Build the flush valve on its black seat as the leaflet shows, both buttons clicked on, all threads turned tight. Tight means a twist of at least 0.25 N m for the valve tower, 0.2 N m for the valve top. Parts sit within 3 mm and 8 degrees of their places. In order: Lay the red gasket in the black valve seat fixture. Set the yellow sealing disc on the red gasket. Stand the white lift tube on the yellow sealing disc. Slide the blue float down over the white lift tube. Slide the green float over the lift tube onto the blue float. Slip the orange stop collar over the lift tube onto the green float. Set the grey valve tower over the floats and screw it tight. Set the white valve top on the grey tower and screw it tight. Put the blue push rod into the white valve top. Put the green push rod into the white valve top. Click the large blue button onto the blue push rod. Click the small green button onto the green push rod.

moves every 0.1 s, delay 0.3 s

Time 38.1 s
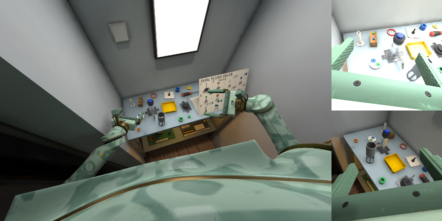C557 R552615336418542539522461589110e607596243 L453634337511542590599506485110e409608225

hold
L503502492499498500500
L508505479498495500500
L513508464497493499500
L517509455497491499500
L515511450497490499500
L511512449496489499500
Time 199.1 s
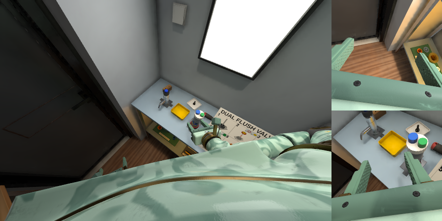C557 R536626312483556581598501520060e616580273 L429663272465562571590500544110e425594174

done
